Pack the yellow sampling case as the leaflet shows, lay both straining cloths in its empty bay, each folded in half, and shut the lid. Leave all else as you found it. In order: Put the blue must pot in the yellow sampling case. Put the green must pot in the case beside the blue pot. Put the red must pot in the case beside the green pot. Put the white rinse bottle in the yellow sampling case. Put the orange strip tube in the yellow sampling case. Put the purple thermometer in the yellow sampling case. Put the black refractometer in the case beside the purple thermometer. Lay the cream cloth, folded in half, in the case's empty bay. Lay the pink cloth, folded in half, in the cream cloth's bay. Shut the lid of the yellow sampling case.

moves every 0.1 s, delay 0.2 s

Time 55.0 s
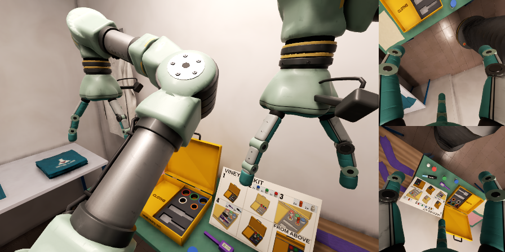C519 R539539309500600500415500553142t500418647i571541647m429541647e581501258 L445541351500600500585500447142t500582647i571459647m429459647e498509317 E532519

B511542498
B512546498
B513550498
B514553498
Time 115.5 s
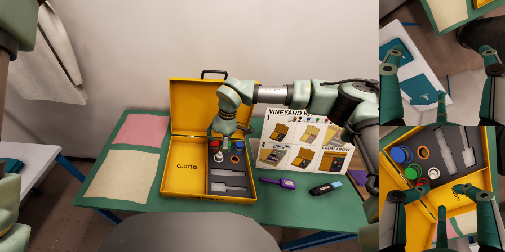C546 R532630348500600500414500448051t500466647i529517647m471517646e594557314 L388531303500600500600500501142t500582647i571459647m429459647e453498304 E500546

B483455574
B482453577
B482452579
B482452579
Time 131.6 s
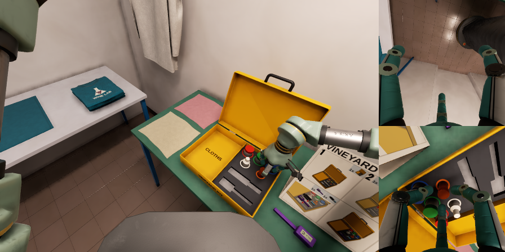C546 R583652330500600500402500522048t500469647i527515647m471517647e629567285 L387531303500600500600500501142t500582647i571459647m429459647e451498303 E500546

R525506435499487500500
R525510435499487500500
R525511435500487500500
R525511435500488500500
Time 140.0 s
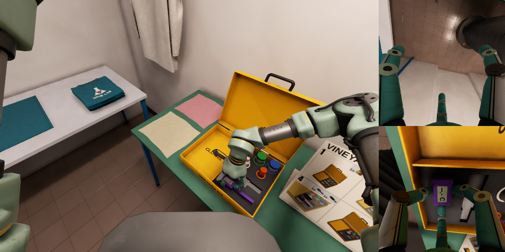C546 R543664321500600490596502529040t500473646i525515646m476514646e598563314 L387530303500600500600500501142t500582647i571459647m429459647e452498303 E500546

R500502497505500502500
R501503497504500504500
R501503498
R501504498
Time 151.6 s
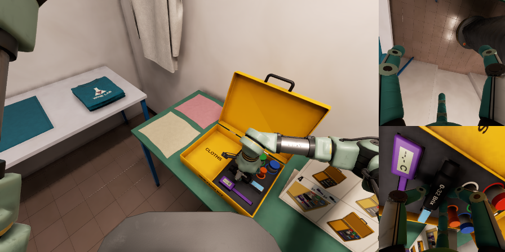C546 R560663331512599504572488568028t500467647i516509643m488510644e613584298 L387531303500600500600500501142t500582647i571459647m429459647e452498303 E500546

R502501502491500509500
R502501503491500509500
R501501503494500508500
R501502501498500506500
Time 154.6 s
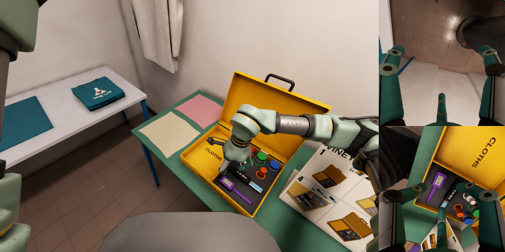C546 R538636325499600500573501569063t500460647i534520646m466520647e607575306 L387531303500600500600500501142t500582647i571459647m429459647e452498303 E500546

hold
hold
hold
hold
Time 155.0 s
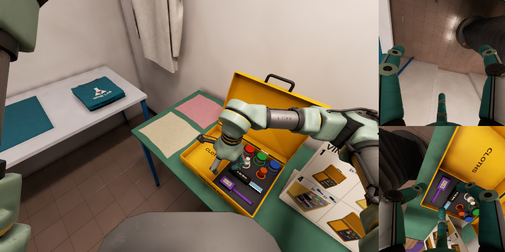C546 R531631323500600500573500569063t500460647i534520646m466520647e600572311 L387531303500600500600500501142t500582647i571459647m429459647e452498303 E500546

B501502498
B504507492
B508515483
B513523474
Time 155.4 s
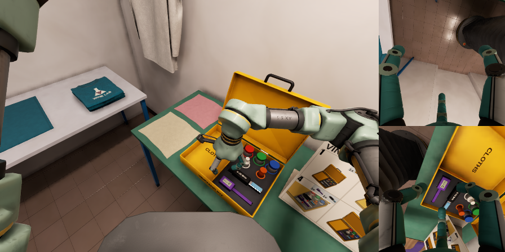C546 R531631323500600500573500569063t500460647i534520646m466520647e599572312 L387531303500600500600500501142t500582647i571459647m429459647e451498303 E500546

B518531466
B522537459
B525543452
B529548446
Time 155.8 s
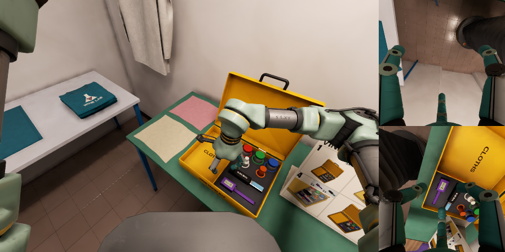C546 R530631324500600500573500569063t500460647i534520646m466520647e599573313 L386531304500600500600500501142t500582647i571459647m429459647e451499303 E500546

B532552440
B534555436
B536558434
B537560432
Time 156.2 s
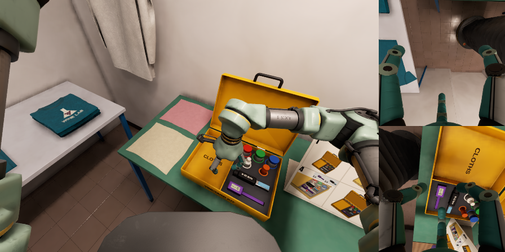C546 R531631324500600500573500569063t500460647i534520646m466520647e601572313 L387531304500600500600500501142t500582647i571459647m429459647e453499301 E500546

B537560432
B536559432
B536557434
B534555437
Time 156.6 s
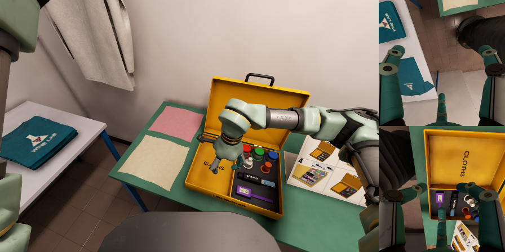C546 R531631324500600500573500569063t500460647i534520646m466520647e602572312 L387531304500600500600500501142t500582647i571459647m429459647e454499301 E500546

B531551442
B528547447
B525542453
B521536460
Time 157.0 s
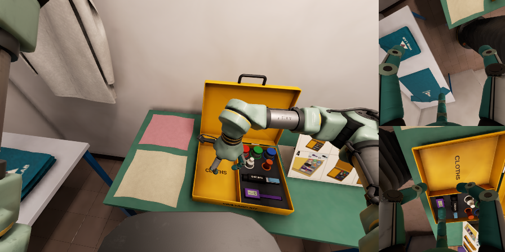C546 R531631323500600500573500569063t500460647i534520646m466520647e602572311 L388531303500600500600500501142t500582647i571459647m429459647e454498301 E500546

B517528467
B512521476
B507514485
B503506493
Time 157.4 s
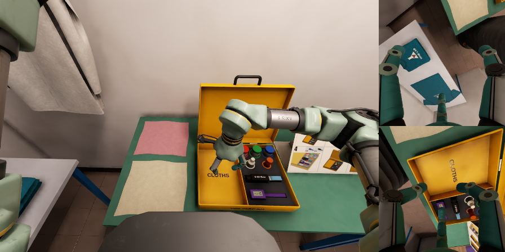C546 R532631323500600500573500569063t500460647i534520646m466520647e602572311 L388532303500600500600500501142t500582647i571459647m429459647e454498301 E500546

hold
hold
hold
hold
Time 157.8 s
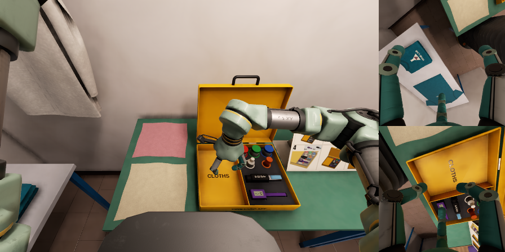C546 R531631323500600500573500569063t500460647i534520646m466520647e601572311 L388531303500600500600500501142t500582647i571459647m429459647e453498303 E500546

hold
hold
hold
hold
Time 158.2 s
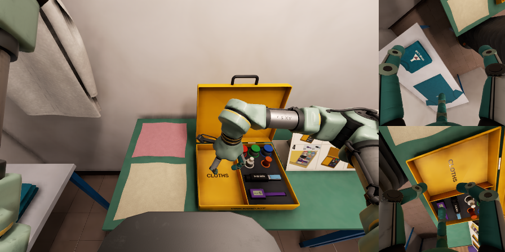C546 R531631323500600500573500569063t500460647i534520646m466520647e600572311 L387531303500600500600500501142t500582647i571459647m429459647e452498303 E500546

hold
hold
hold
hold
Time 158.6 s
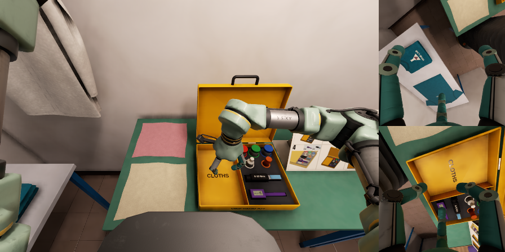C546 R531631323500600500573500569063t500460647i534520646m466520647e600572311 L387531303500600500600500501142t500582647i571459647m429459647e452498303 E500546

hold
L500499498
L499500496499500500500
L497502493497500500500
L495505491495500501500
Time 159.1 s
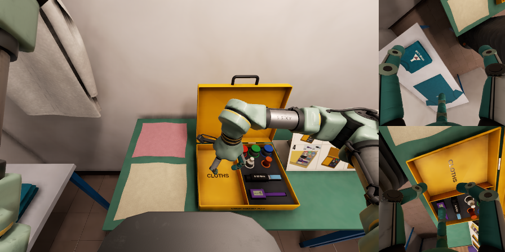C546 R531631323500600500573500569063t500460647i534520646m466520647e600572311 L387531303500600500600500501142t500582647i571459647m429459647e452498303 E500546

L493507488494500501500
L492509485492500501500e492516512
L490510481490500500500e489519514
L489512477487500500500e487522516
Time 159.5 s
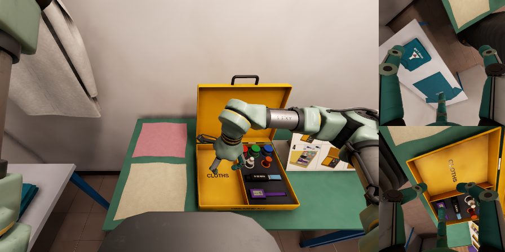C546 R531631323500600500573500569063t500460647i534520646m466520647e600572311 L386533301499600495600501501142t500582647i571459647m429459647e451500304 E500546

L488512474485500500500e486525517
L489512470483500500500e485528518
L490511467482500500500e484531518
L491509464480499499500e482534518
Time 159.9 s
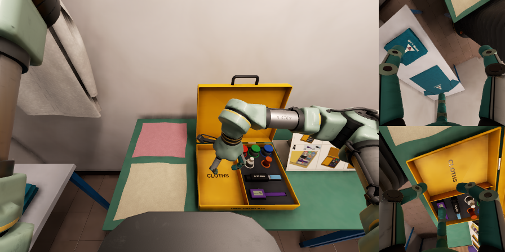C546 R531631323500600500573500569063t500460647i534520646m466520647e600572311 L382537294499598482600501500142t500582647i571459647m429459647e447506309 E500546

L492507462478499499500e481538518
L494504460476499497500e479542517
L497501458474499496500e478545516
L501496457473498495500e476548514
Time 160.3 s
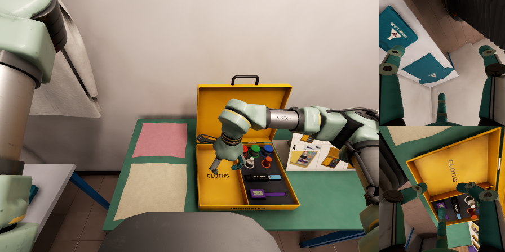C546 R531631323500600500573500569063t500460647i534520646m466520647e600572311 L379540282500592461600500501142t500582647i571459647m429459647e441516314 E500546

L505491458472497494500e475551512
L509487460471495493500e475556510
L514483464470494492500e475558507
L520478469469492491500e472562503
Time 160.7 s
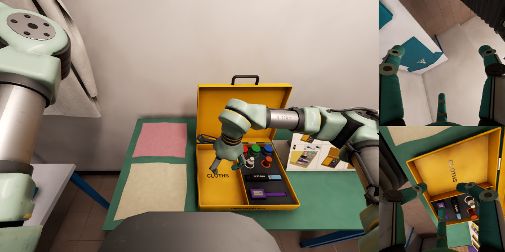C546 R531631323500600500573500569063t500460647i534520646m466520647e600572311 L379539268506576436600496503142t500582647i571459647m429459647e433531319 E500546

L525474475469491490500e472562499
L531472482469489489500e471565494
L536471491470486488500e470563489
L541471501471484488500e470564484
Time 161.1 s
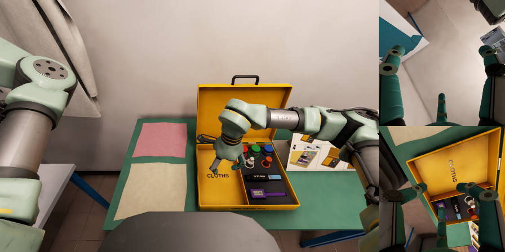C546 R531631323500600500573500569063t500460647i534520646m466520647e600572311 L385532257518549414598489514142t500582647i571459647m429459647e423551321 E500546

L546474510472482489500e470563479
L550479520473480490500e470564473
L555485529475477491500e469562468
L560493539477472492500e466559461
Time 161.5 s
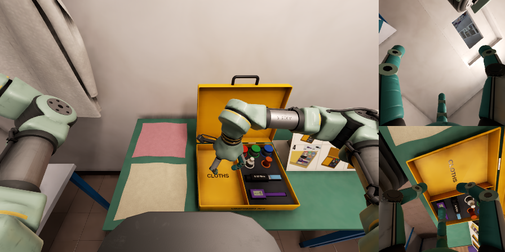C546 R531631323500600500573500569063t500460647i534520646m466520647e600572311 L398522256537515408592484534142t500582647i571459647m429459647e413572316 E500546

L569502550481464493500e462553454
L577514562489453497500e456543448
L576526570499447504500e453527448
L566538573507446512500e454511453
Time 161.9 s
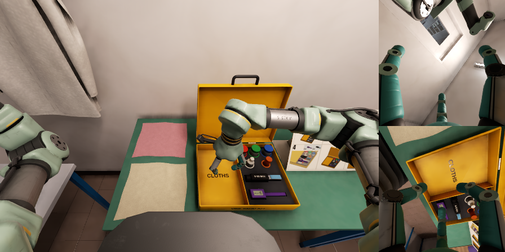C546 R531631323500600500573500569063t500460647i534520646m466520647e600572311 L418518269562486423576488564142t500582647i571459647m429459647e402591304 E500546

L551546573511450520500e458499460
L536551571511454526500e463491467
L523554569511459530500e467484473
L515556566510464534500e472479480
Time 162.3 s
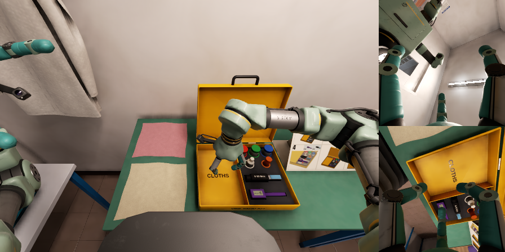C546 R531631323500600500573500569063t500460647i534520646m466520647e600572311 L442529294595494470529490595142t500582647i571459647m429459647e388598289 E500546

L514554556508474534500
L518546541504485531500
L524537526500495526500
L527531515497500523500e500473517
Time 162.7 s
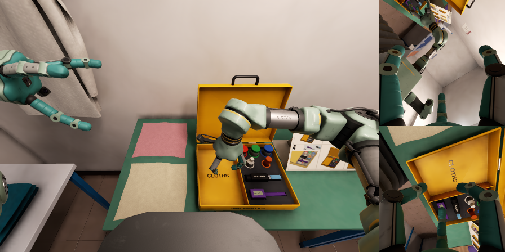C546 R531631323500600500573500569063t500460647i534520646m466520647e600572311 L448549318595529511494483598142t500582647i571459647m429459647e379593281 E500546

L527529510496502521500e501471518
L524529506496503520500e501471516
L519530505496503519500e503474515
L515530503496502519500e502474513
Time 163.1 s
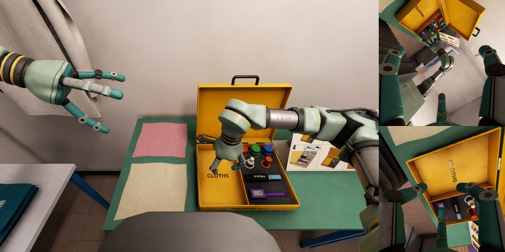C546 R531631323500600500573500569063t500460647i534520646m466520647e600572311 L456562325583555513495483598142t500582647i571459647m429459647e378584285 E500546

L511530503496501519500e504474513
L507531503497501519500e503475511
L503530502497500519500e503476510
L499530502497500519500e503476509
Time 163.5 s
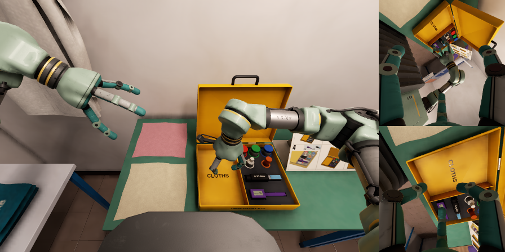C546 R531631323500600500573500569063t500460647i534520646m466520647e600572311 L461573327569572508502488599142t500582647i571459647m429459647e378575289 E500546

L495528501497499518500e502477507
L492527501498499517500e501478505
L489525501498499517500e502479505
L488524500498499516500e503480505
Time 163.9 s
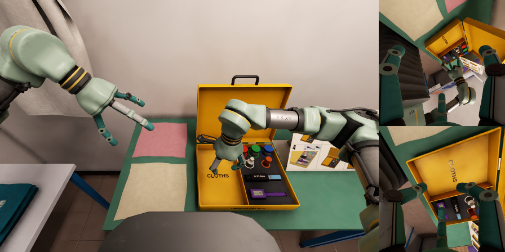C546 R531631323500600500573500569063t500460647i534520646m466520647e600572311 L461584328552585504504493600142t500582647i571459647m429459647e378567292 E500546

L486522500498499515500e501481503
L485521500499498515500e500481502
L483519500499498514500e501484502
Re500499500 L482516500499498513500e501483501
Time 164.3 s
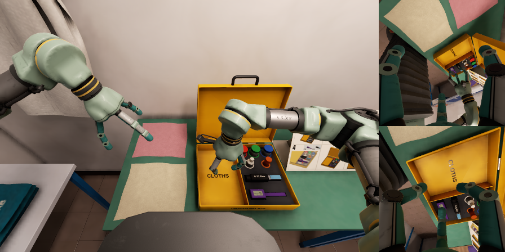C546 R531631323500600500573500569063t500460647i534520646m466520647e600572311 L456593329535594502504496600142t500582647i571459647m429459647e379560293 E500546

L482514499499498512500e500485500
L482513499499498511500e502485501
L483512498499498511500e500488500
L484510498499498510500e500489500
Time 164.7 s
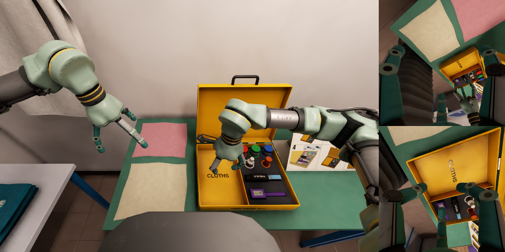C546 R531631323500600500573500569063t500460647i534520646m466520647e600572311 L450599329521598502502498600142t500582647i571459647m429459647e378555293 E500546

L485509498499499509500e500490500
L486507498500499508500e501490500
L487506498500499507500
L489505498500499506500
